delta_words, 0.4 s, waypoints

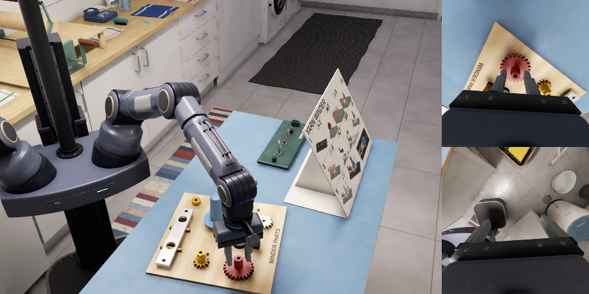R -769 600 712, 0 100 0, -91 0 -41, 110. L 14 857 757, 0 100 0, -96 0 -27, 38. Base. Camera 1768, -2 57 82, 100 4 0

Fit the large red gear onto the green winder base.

R right 0 L right 0 close 38 B500500500
